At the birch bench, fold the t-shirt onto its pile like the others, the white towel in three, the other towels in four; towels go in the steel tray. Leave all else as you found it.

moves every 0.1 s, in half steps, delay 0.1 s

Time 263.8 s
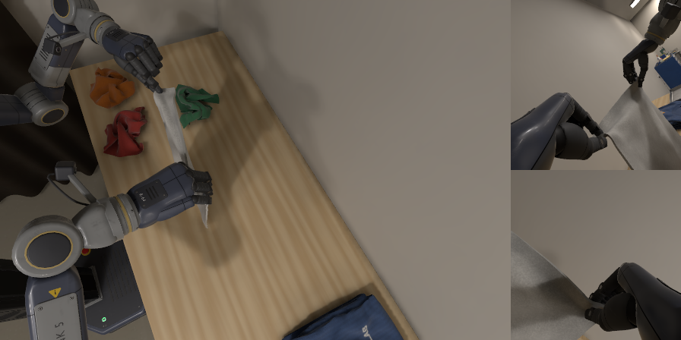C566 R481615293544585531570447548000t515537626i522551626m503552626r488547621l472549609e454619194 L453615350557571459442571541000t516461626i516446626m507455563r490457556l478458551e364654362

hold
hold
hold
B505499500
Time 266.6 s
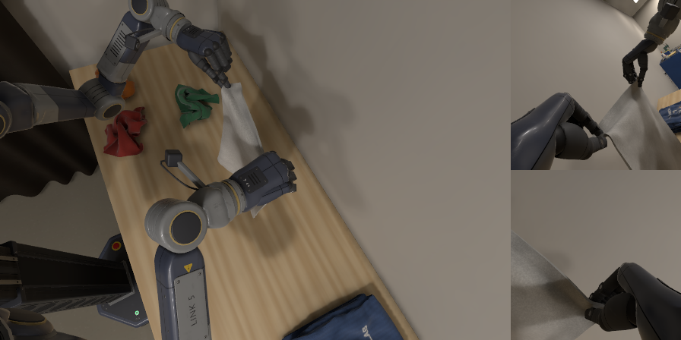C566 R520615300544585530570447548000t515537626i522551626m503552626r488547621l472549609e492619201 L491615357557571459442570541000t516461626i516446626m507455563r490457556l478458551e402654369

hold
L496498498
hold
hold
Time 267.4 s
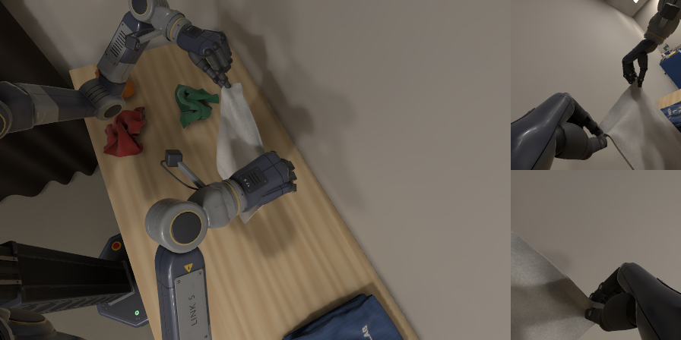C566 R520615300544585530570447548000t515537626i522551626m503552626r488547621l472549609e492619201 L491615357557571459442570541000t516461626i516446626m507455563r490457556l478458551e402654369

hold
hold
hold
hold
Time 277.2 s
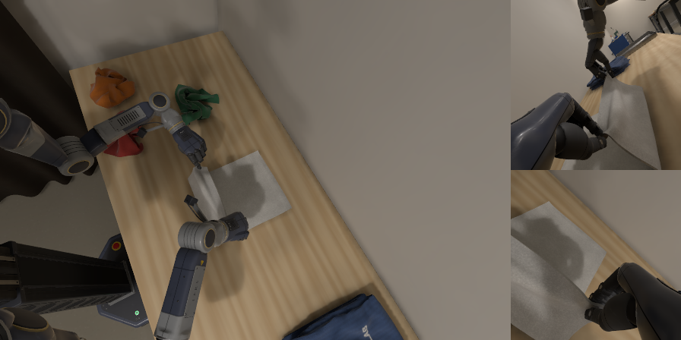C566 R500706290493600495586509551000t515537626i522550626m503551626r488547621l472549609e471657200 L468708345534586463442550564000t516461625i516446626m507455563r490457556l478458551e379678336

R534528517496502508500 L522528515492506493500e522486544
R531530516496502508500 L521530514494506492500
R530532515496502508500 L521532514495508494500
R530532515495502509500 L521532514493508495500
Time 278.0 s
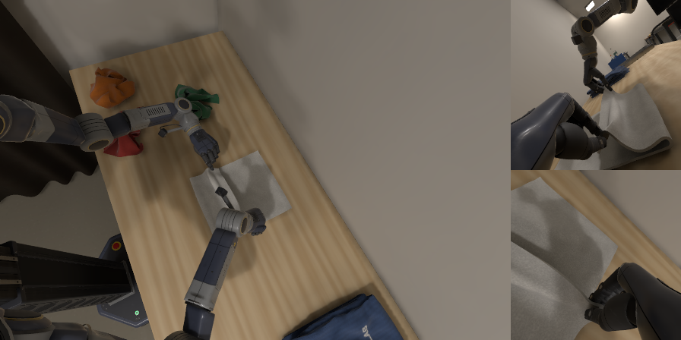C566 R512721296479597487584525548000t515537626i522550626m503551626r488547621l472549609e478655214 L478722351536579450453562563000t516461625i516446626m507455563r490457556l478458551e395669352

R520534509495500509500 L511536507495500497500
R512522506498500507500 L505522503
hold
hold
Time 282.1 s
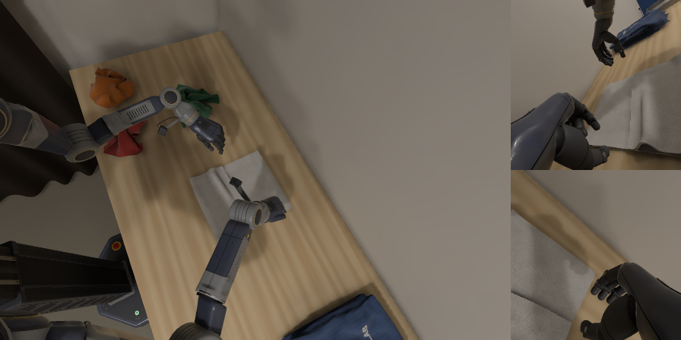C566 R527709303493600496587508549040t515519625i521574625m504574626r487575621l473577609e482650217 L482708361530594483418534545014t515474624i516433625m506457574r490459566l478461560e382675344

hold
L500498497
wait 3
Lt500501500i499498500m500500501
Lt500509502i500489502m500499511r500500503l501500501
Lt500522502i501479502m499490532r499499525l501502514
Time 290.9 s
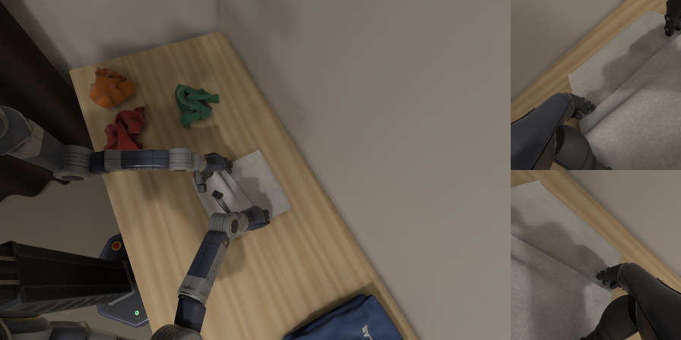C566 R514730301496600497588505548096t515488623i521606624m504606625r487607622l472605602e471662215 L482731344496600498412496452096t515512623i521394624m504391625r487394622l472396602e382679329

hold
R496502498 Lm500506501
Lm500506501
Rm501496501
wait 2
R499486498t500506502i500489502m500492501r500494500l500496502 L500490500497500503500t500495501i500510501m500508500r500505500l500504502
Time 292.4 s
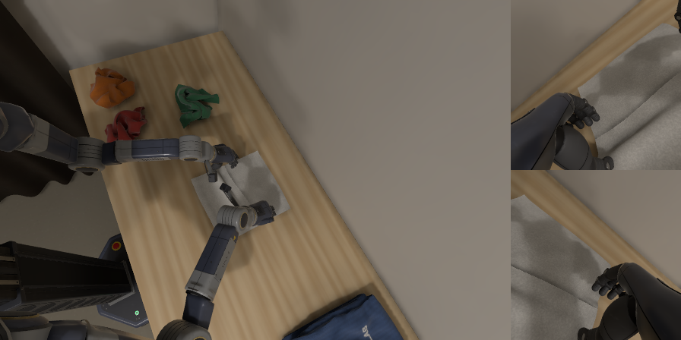C566 R522722305495600497588506547055t515512625i521581625m504583626r488583622l472586610e477656220 L493722351494600497412493452055t515488624i521419625m504418626r487418622l472417609e395675338

R543490519m500498500r500497500l500497500e528472534 L553490534499500498500t500494500i500503500m500503500
R545490518t500507499i500496499m500498499e523476535 L553492534t500499500i500501500m500501500
R543490519t500501500i500499500m500499500 L553492534t500495500i500503500m500503500
R543494519i500501500 L549496532t500501500i500499500m500500499
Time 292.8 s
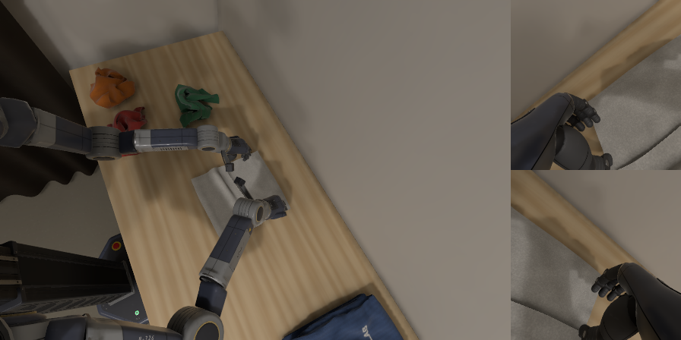C566 R533720310494600497588506547048t515516624i521578625m504579625r488580622l472582610e482651228 L505721359494600496412493452049t515485624i521422625m504420626r487420622l472418609e407668343

R543500519 L545498531
R542506517t500499500i500501500 L542506527m500499500
R541510516 L540512524
R540514514 L539514523
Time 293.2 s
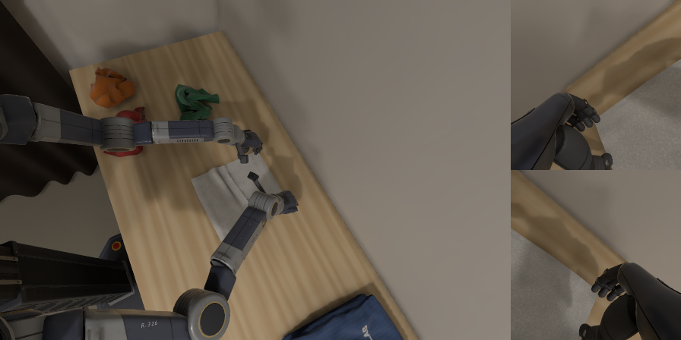C566 R543721314494600497588506547050t515514624i521579625m504579626r488580622l472582610e484647238 L515722366494600496412493452050t515485624i521421625m504420625r487420622l472418609e418660346

R537512514 L533512519
R520506509 L520506512
hold
hold
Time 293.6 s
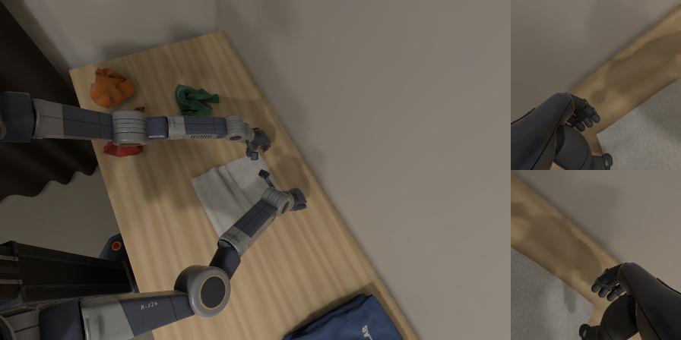C566 R549723317494600497588506547050t515514624i521579625m504579626r488580622l472582610e483645246 L522724370494600496412493452050t515485624i521421625m504420625r487420622l472418609e425654345

hold
R497498497
hold
R497506500 L496504498
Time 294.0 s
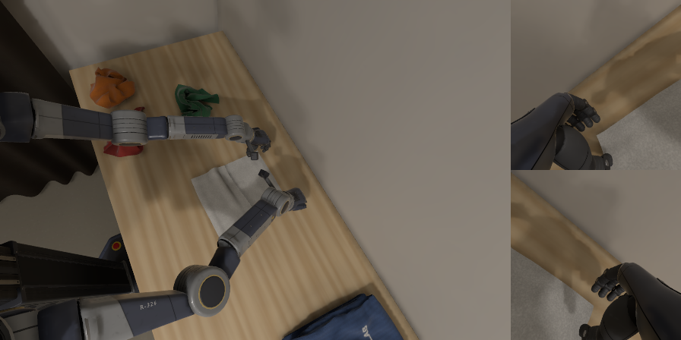C566 R549723317495600497588506547050t515514624i521579625m504579626r488580622l472582610e483645246 L521724370494600496412493452050t515485624i521421625m504420625r487420622l472418609e425654345

R496518498 L496516498502500499500
R496528498 L496524498
R496530498 L496526498502500499500
R496522498 L495518497
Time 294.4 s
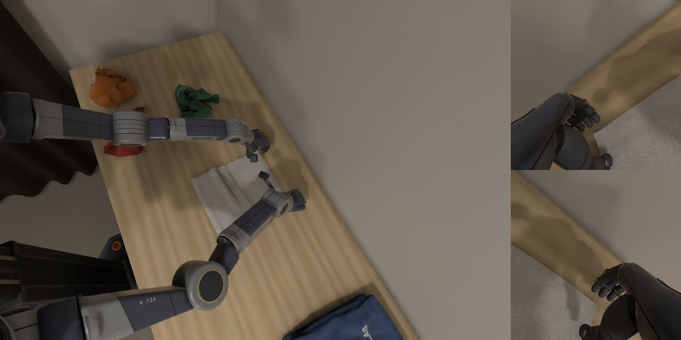C566 R549728317495600497588506547050t515514624i521579625m504579626r488580622l472582610e481646251 L521728370495600497412494452050t515485624i521421625m504420625r487420622l472418609e427653344

R496508498 L495508497
R496498498500500497500
L497496500
hold
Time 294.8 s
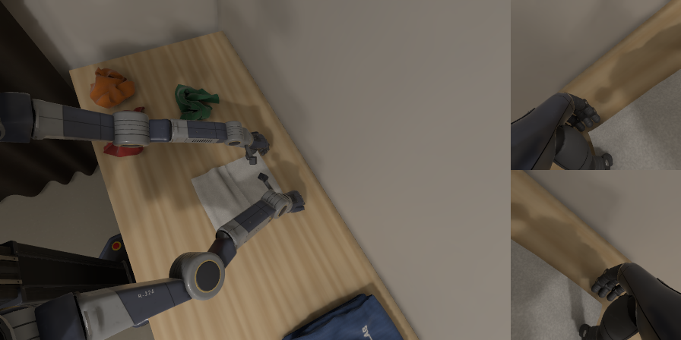C566 R549731317496600497588505547050t515514624i521579625m504579626r488580622l472582610e480646252 L521731370495600497412494452050t515485624i521421625m504420625r487420622l472418609e427653344

hold
hold
hold
R493494498 L493496498
hold
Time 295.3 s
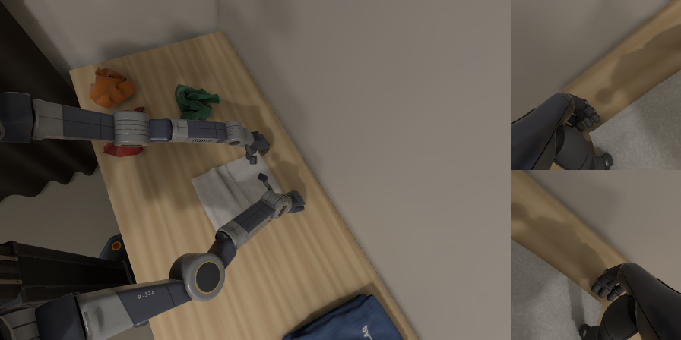C566 R549730317496600497588505547050t515514624i521579625m504579626r488580622l472582610e480646251 L521730370495600497412494452050t515485624i521421625m504420625r487420622l472418609e427653344

hold
hold
hold
R496500498 L496500498
R495502497
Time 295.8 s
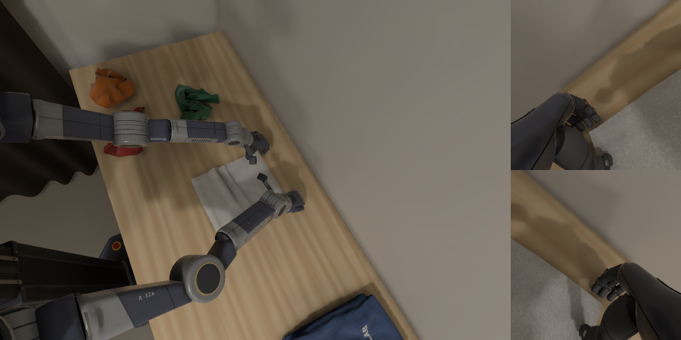C566 R549731317496600497588505547050t515514624i521579625m504579626r488580622l472582610e480646251 L521731370495600497412494452050t515485624i521421625m504420625r487420622l472418609e426653344

R495502497 L496500498
R495502497 L497500500
R496502498 L496502498
L496504498
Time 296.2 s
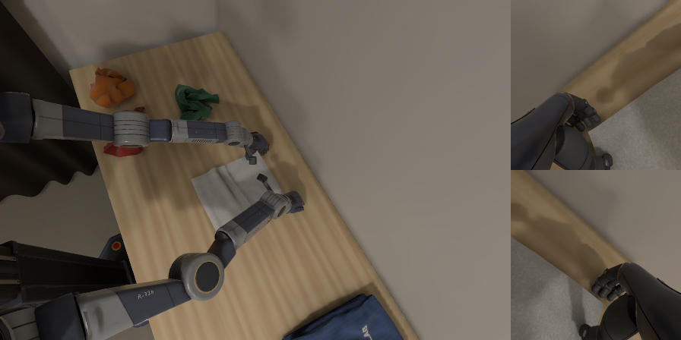C566 R549731317496600497588505547050t515514624i521579625m504578625r488580622l472582610e480646253 L521731370495600497412495452050t515485624i521421625m504420625r487420622l472418609e427653344

R495502497m499501500 L494504499
Rm499502500 L494506499
hold
hold
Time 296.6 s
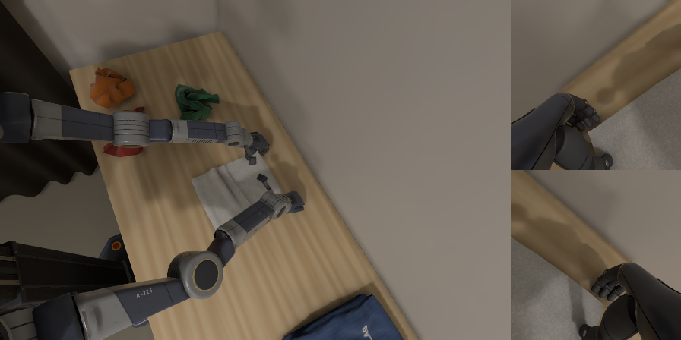C566 R549731317496600498588505547050t515514624i521579625m504579625r488580622l472582610e480646253 L521731370496600498412495452049t515486624i521422625m504421625r487420622l472418609e428653344

R495502497t500505500i500496500m500496500r500496500l500498500 Lt500496500i500504500m500504500r500505500l500503500
R492502496i500495500r500495500l500497500 L492504496t500495500i500505500m500505500l500504500
R491502495m501495500r500495500 L489504496t500495500r500506500
R489502493t501505500i500495500m500495500r500495500l500497500 L488504497t500495500i500505500m500505500r500506500l500504500
R489502493i500495500m500495500r500495500l500497500 L488506497t500496500i500505500m500505500r500506500l500504500
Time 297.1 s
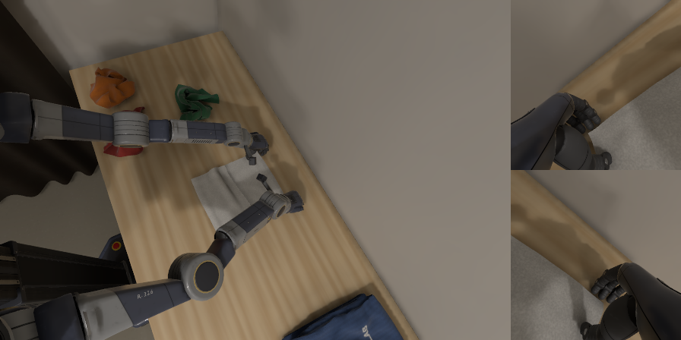C566 R549731317496600498588505547043t515518624i521576625m504575625r488575622l472579610e480647251 L521731370496600497412495452042t515482624i521425625m504426625r487426622l472422609e426654344

R489502493t500504500m500495500r500495500l500497500 L486504496t500496500i500505500m500505500r500506500l500504500
R489504493t500504500i500495500m500495500r500495500l500497500 Lt500496500i500505500m500505500r500506500l500504500
Rt500504500i500495500m500495500r500495500l500496500 L489506496t500496500i500505500m500505500r500506500l500505500
R489504493t500504500m500495500r500495500l500496500 L489506496t500496500i500505500m500505500r500506500l501505500
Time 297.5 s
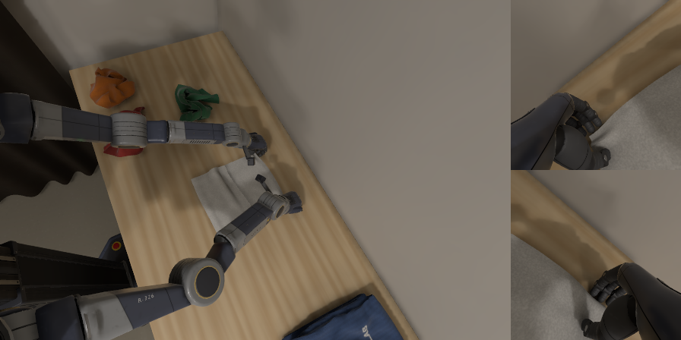C566 R548731316496600498588505547032t515522624i521571625m504568625r488569622l472575610e480647249 L520731369496600497412495452032t515478624i521429625m504432625r487434622l472427609e425655344

R489504493t500505500i500495500m500495500r500495500l500496500 L488506497t500495500i500506500m500505500r500506499l501505500
R491504492t501504500i500495500m500495500r500495500l500495500 L489504496t500495500i500506500m500505500r500506499l500505500
R492504493t501504500i500495500m500495500r500495500l500495500 L489506496t500495500i500506500m500505500r500506500l500505500
R492504493t500504500i500495500m500495500r500495500l501494500 L489506496t500495500i500506500m500505500l500505500
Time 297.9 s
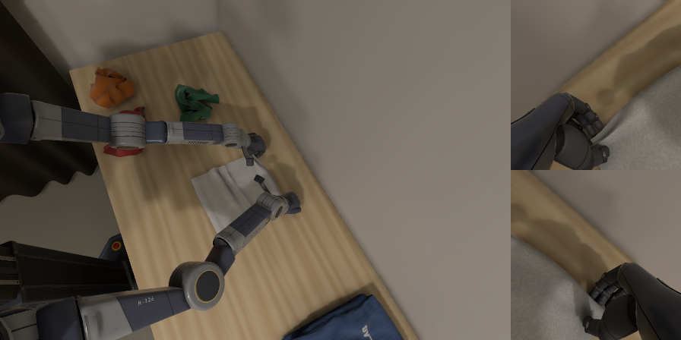C566 R547731316496600498588505547021t515527624i521565625m504562625r488563622l472569610e481648247 L519731368496600497412495452021t515473624i521436626m504438625r487441621l472433610e423657344

R491504495t500504500i500495500m500495500r500495500l501494500 L488506497t500495500i500506500m500505500r500505500l500506500
R492506493t500504500i500495500m500495500r500495500l500494500 L488506497t500495500i500507500m500505500r500506500l500506500
R492504493t500504500i500495500m500495500r500495500l500494500 Lt500495500i500507500m500505500r500506500l500506500
R492504493t500504500i500494500m500495500r500495500l500494500 L490506498t500494500i500507500m500506500r500505500l500506500
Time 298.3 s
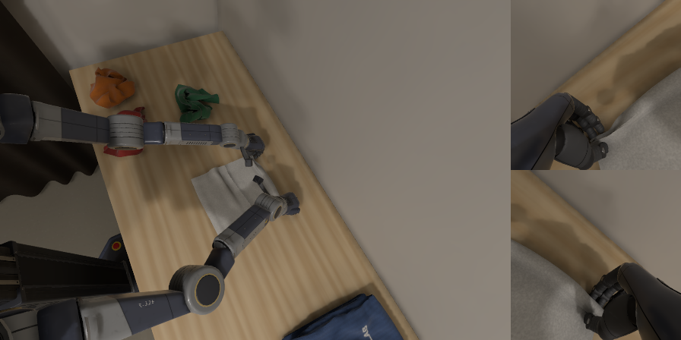C566 R546731315496600498588505547012t515531624i521559626m504556625r488557622l472562610e481649245 L518731368496600497412495452010t515468625i521442626m504444626r487448622l472440610e422658344

R492506493t500504500i500494500m500495500r500494500l500494500 L489506496t500494500i500508499m500506500r500505500l500506500
R491506495t500505500i500493499m500494499r500494500l500494499 L489506496t500493500i500509498m500506500l500506500
Rt500505500i500492499m500493499r500494500l500494499 Lt500496499i500506498m500502499l501506500
R493506495t500501500i500491498l500494500 Lt500490497i499508497m500504498
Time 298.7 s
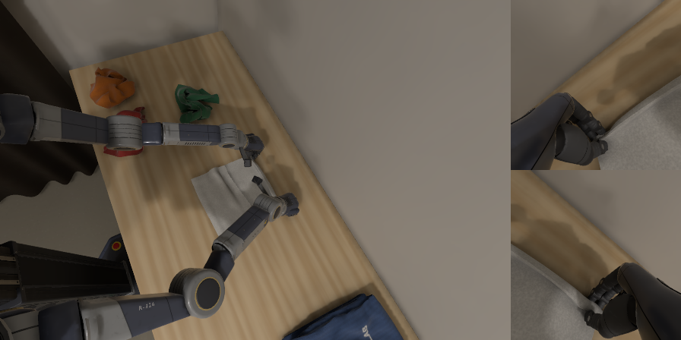C566 R545731315496600498588505547006t515534625i522556627m503553627r488550622l472555609e481649244 L517731367496600497412495452004t515466626i521446627m504448627r487453622l472448610e421659344

Rt500505499i499494498m501496498l500495500 Lt501485495i499511496m500506497
R495506494t500511497i499492497m501495497 Lt501483495i499511496
R493504495t501516496i498491497m501494497
hold
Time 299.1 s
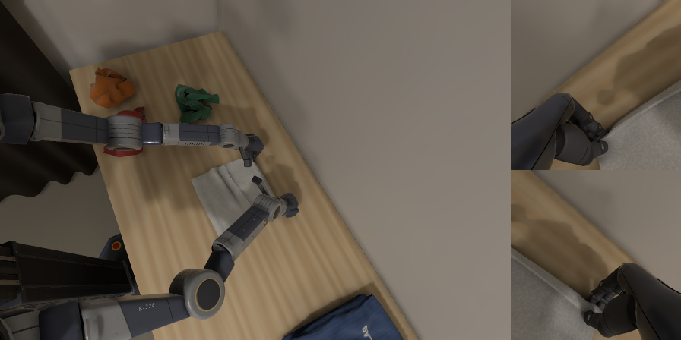C566 R545731315496600498588505547004t516534625i522554626m504552627r488547622l472549609e481649244 L517731367496600497412495452003t516466625i522449626m503449626r487454622l473451610e421659344

hold
Rt500514496
Ri500490497m501493497
Rt500515495
R496502495 L493504498
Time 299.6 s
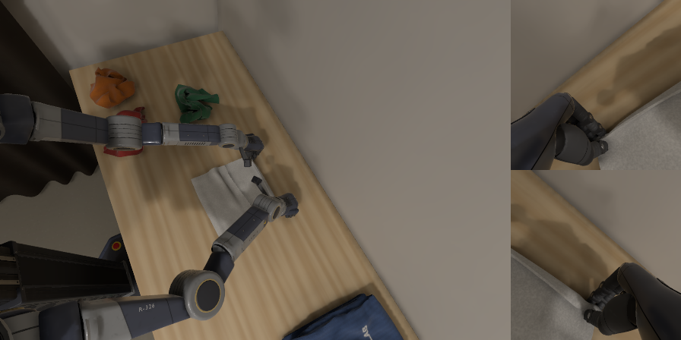C566 R545731315496600498588505547002t516535625i522553626m504552627r488547622l472549609e481649244 L517731367496600497412495452003t516466625i522449626m503449626r487454622l473451610e421659344

R493490495500498497500m501493497 L489492496503504497500
R491476495503496495500 L486478496505506493500
R489464493507496492500 L486466496504506492500
R491460492505496491500 L488460494504506492500
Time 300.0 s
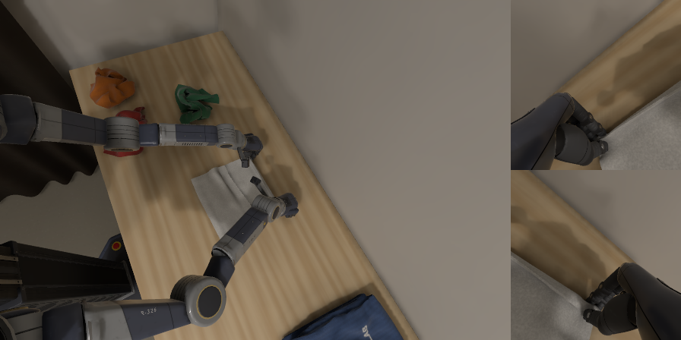C566 R544728314498600499587502549002t517535625i522552626m504551627r488547622l472549609e482651236 L516728367498600500411498455003t516466626i522448626m503450626r487454622l473451610e415663345

R492458493504496492500 L489458496505506491500
R493454495504496492500 L490456498505504491500
R493450495504498492500 L493450498504502492500
R495446497505500491500i498491497e506494472 L493446498504500492500
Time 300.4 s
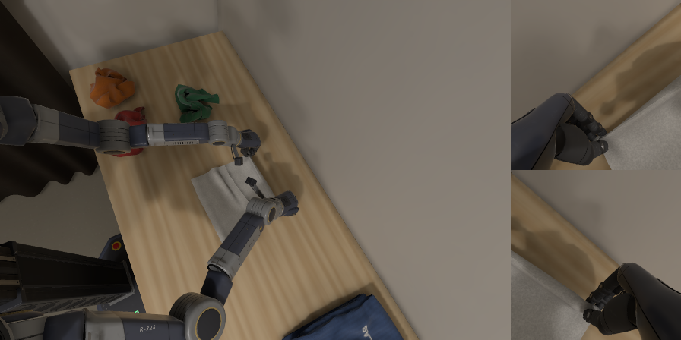C566 R543718313505600503586494551001t518535625i522552626m504551627r488547622l472549609e482652229 L514719366505600503409506458003t516466626i522448626m503449626r487454622l473451610e409667345

R495442497505500491500 L493444498504500492500
R493442495505500491500 L493442498505500491500
R495442497507500492500 L493442498505500491500
R495446497505500493500 L493446498502500490500
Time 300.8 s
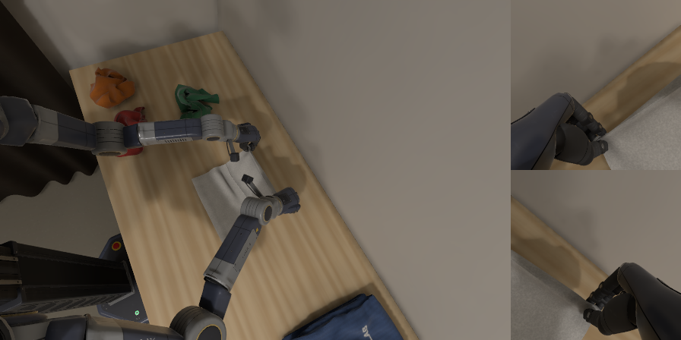C566 R542706313512599507585486551001t518536625i522553626m504551627r488547622l472549609e482651222 L514706366512599507410514458002t516466625i522448626m503449626r487454622l473451610e405669344

R496466498502500496500 L496466501
hold
hold
L499500498
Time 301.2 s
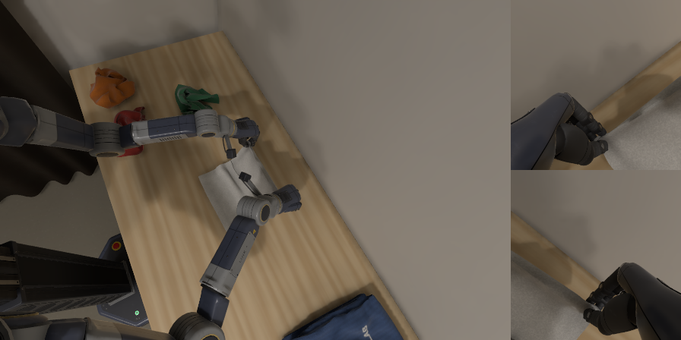C566 R542700313514599509585483551001t518536625i522553626m504551627r488547622l472549609e482651221 L513701366515599507411517458002t516466625i522448626m503449626r487454622l473451610e405669344

hold
hold
hold
R495466497503500495500 L494466499503500495500
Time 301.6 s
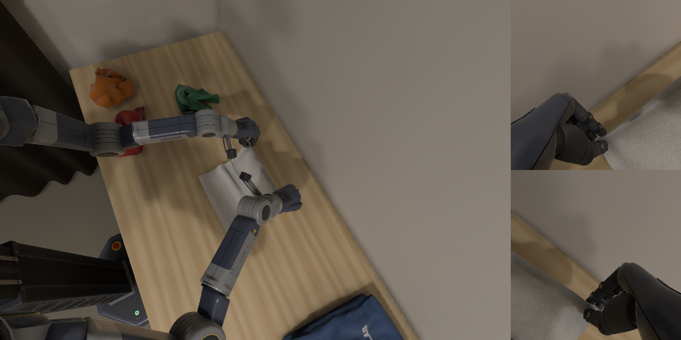C566 R542700313514599509585483551001t518536625i522553626m504551627r488547622l472549609e482651221 L513701366515599507411517458002t516466625i522448626m503449626r487454622l473451610e405669344

R492434496505500491500e507488484 L493434498505500491500
R492422496505500491500e512482483 L492420496504500489500
R492422496505500491500e510484487 L492422496505500491500
R492424496505500491500e508484488 L493424498505500491500
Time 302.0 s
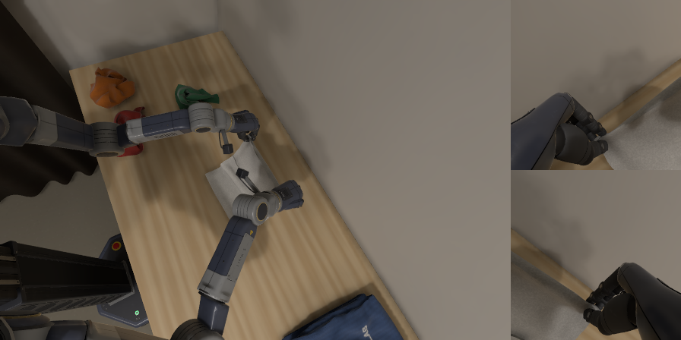C566 R541685312521597513583475550001t518536625i522553626m504551627r488547622l472549609e484648217 L512685365522597511412525459002t516466625i522448626m503449626r487454622l473451610e404669345

R492424496505500491500e510484490 L493424498504500489500
R493424498505500491500e511484494 L494424499502500490500
R496424498505500491500e512480496 L496422498505500491500
R497424500507500489500e512478498 L500422500506500488500
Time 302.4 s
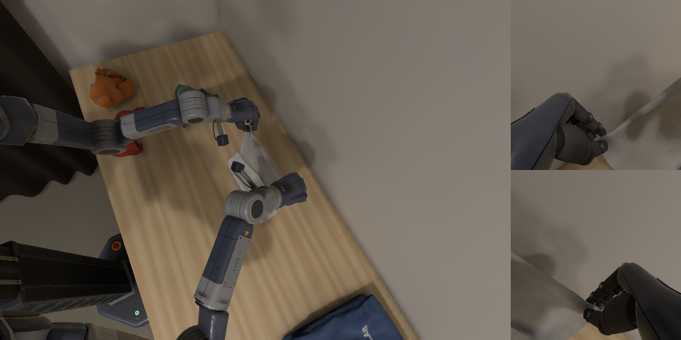C566 R540668312528595517581467548001t518536625i522553626m504551627r488547622l472549609e486645215 L512668365529595514414533460002t516466625i522448626m503449626r487454622l473451610e406668346

R501424502506500488500e513478500 L503424500506502488500
R505426503506500488500e514478504 L505424503506502488500
R509426505507500487500e514476504 L509426505504500486500
R511426507507500487500e514476504 L512426506506500485500
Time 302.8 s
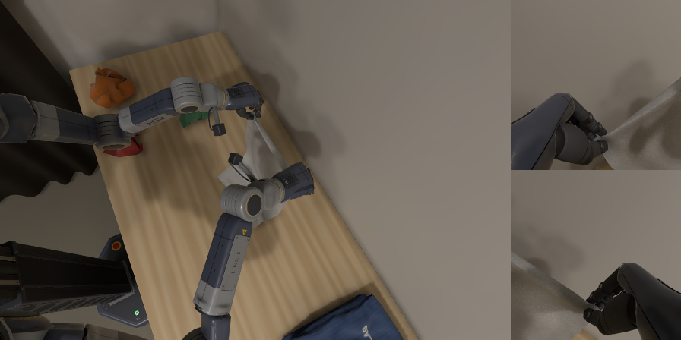C566 R542652313537591521578458546001t518536625i522553626m504551627r488547622l472549609e488640215 L514652366538591518418542462002t516466625i522448626m503449626r487454622l473451610e410664349

R511424507508500488500e513476507 L511426507507500487500
R512426506508500488500e513476507 L511426507507500487500
R515426506509500485500e513474507 L513426507506500485500
R520430509507500487500e514472512 L520428509506500485500
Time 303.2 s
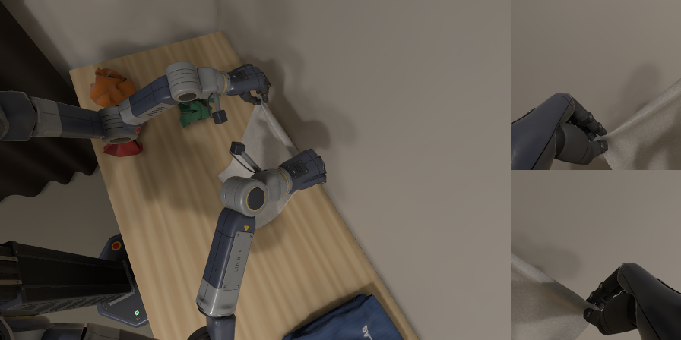C566 R546636315545585527573447544001t518536625i522553626m504551627r488547622l472549609e491634216 L518636368547585522423552464002t516466625i522448626m503449627r487454622l473451610e415659352

R526432513506500488500e514470517 L526432513506500488500
R531436516507500489500e513468520 L531436516504500489500
R535436518507500489500m500493496 L535438518504500489500
R535438518507500489500 L537438517506500488500
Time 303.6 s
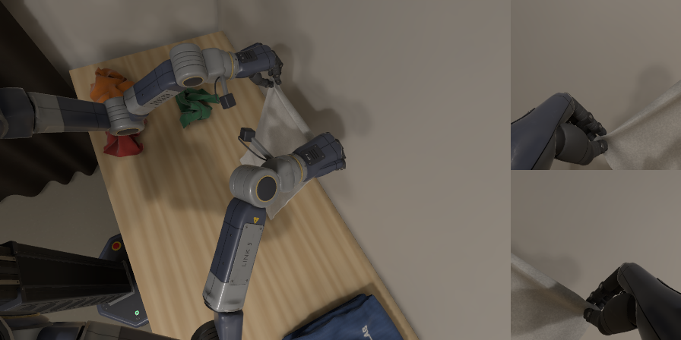C566 R553621319552580531569440541001t518536625i522553626m504551627r488547622l472549609e494627220 L525621371554580525427560466002t516465625i522448626m503449627r487454622l473451610e422651355

R532442515507500489500 L532442515506500488500
R517464509 L517464509
R504486502 L503486503
hold
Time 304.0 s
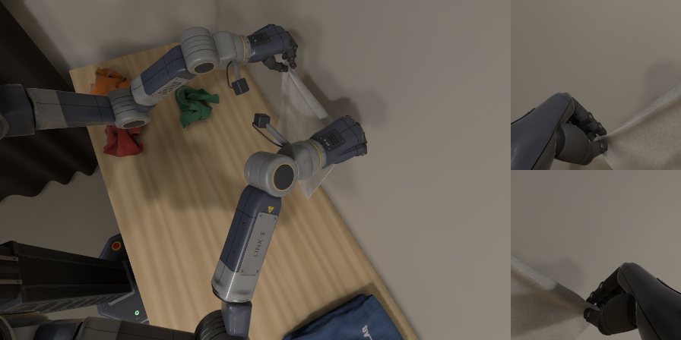C566 R558613321555577533566436539001t518536625i522553626m503551627r488547622l472549609e496624223 L531614374558577527430564468002t515465625i522448626m503449627r487454622l473451610e426646356

hold
L497500500
hold
hold
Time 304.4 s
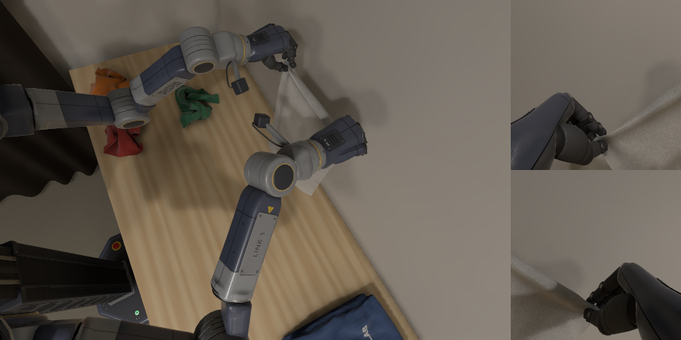C566 R558613321555577533566436539001t518536625i522553626m503551627r488547622l472549609e496624223 L530614374558577527430564468002t515465625i522448626m503449627r487454622l473451610e426646356

hold
hold
R499500498 L497498500
hold
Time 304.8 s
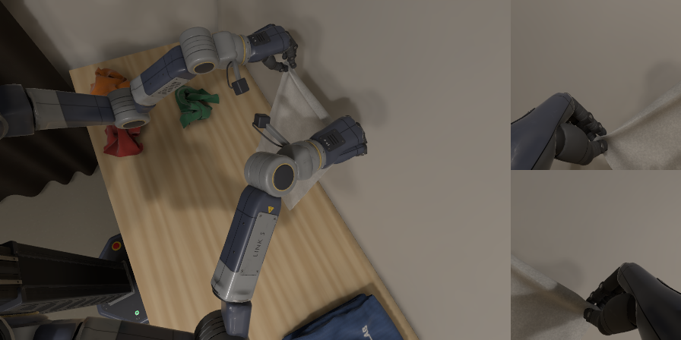C566 R558614321555577533566436539001t518536625i522553626m503551627r488547622l472549609e496624223 L531614374558577527430564468002t515465625i522448626m503449627r487454622l473451610e426646356

hold
hold
hold
L497498500
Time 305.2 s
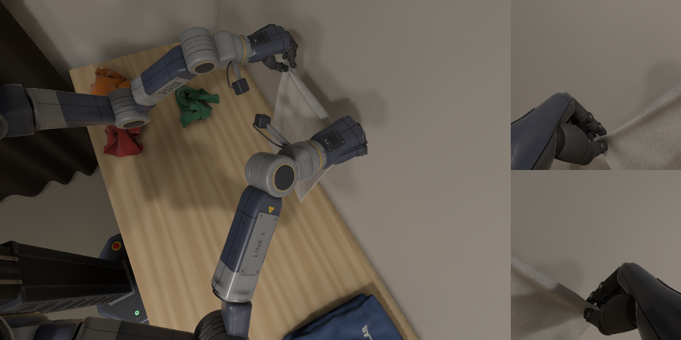C566 R559614321555577533566436539001t518536625i522553626m503551627r488547622l472549609e496624223 L531614374558577527430564468002t515465625i522448626m503449627r487454622l473451610e426646356

hold
hold
hold
hold
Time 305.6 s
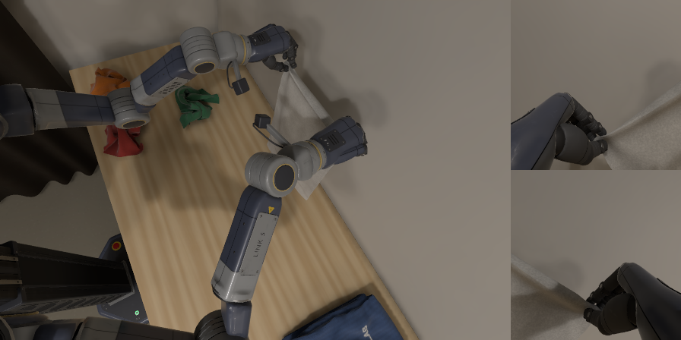C566 R559614321555577533566436539001t518536625i522553626m503551627r488547622l472549609e496624223 L531614374558577527430564468002t515465625i522448626m503449627r487454622l473451610e426646356

hold
hold
hold
hold
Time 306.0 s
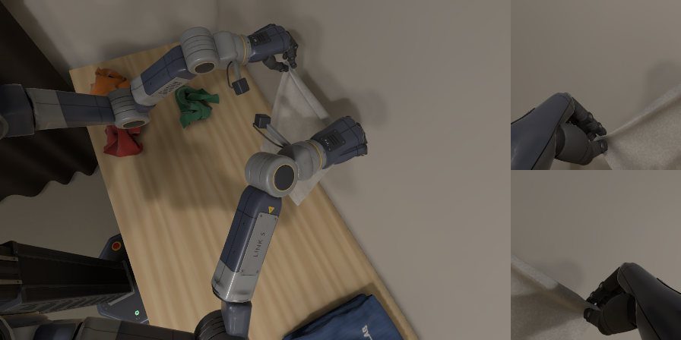C566 R559614321555577533566436539001t518536625i522553626m503551627r488547622l472549609e496624223 L531614374558577527430564468002t515465625i522448626m503449627r487454622l473451610e426646356

hold
hold
hold
hold
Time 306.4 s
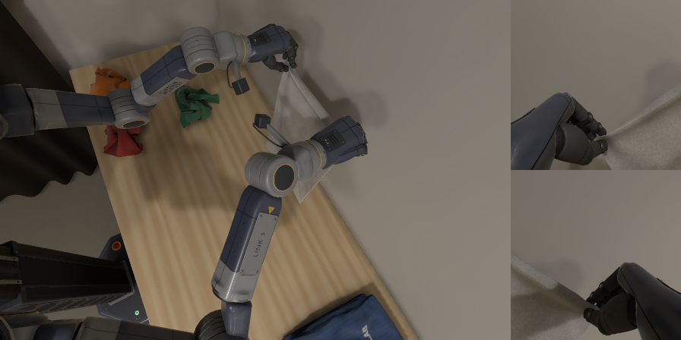C566 R559614321555577533566436539001t518536625i522553626m503551627r488547622l472549609e496624223 L531614374558577527430564468002t515465625i522448626m503449627r487454622l473451610e426646356

hold
hold
hold
hold
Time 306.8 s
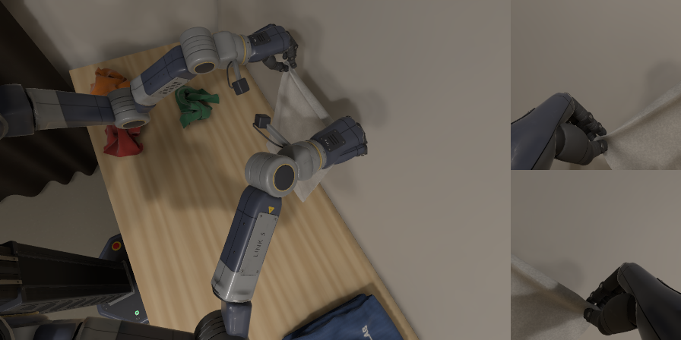C566 R559614321555577533566436539001t518536625i522553626m503551627r488547622l472549609e496624223 L531614374558577527430564468002t515465625i522448626m503449627r487454622l473451610e426646356

hold
hold
hold
hold
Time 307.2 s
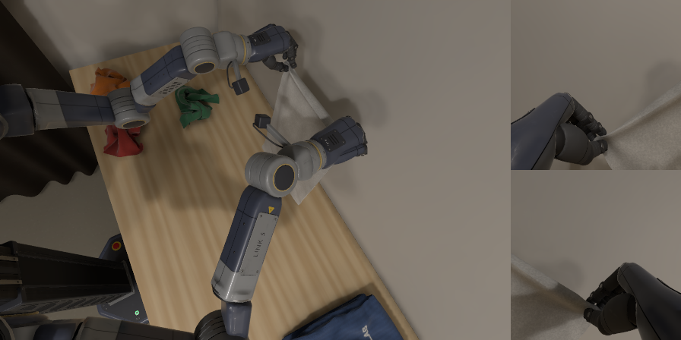C566 R559614321555577533566436539001t518536625i522553626m503551627r488547622l472549609e496624223 L531614374558577527430564468002t515465625i522448626m503449627r487454622l473451610e426646356

hold
hold
hold
hold
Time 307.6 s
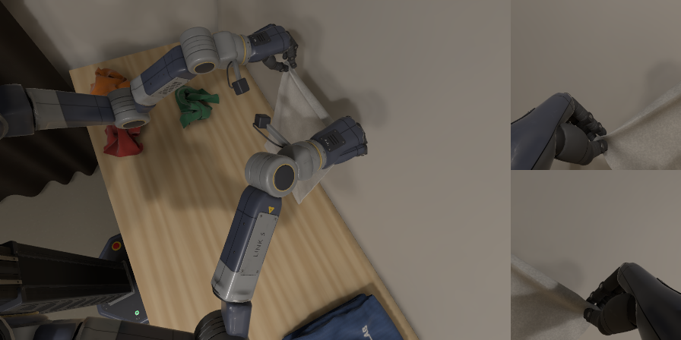C566 R559614321555577533566436539001t518536625i522553626m503551627r488547622l472549609e496624223 L531614374558577527430564468002t515465625i522448626m503449627r487454622l473451610e426646356

hold
hold
hold
hold
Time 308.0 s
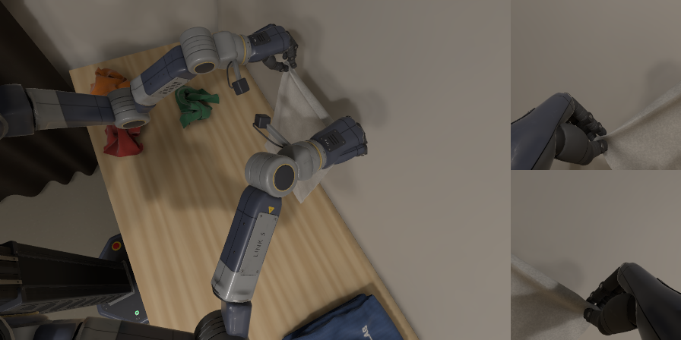C566 R559614321555577533566436539001t518536625i522553626m503551627r488547622l472549609e496624223 L531614374558577527430564468002t515465625i522448626m503449627r487454622l473451610e426646356

hold
hold
hold
hold
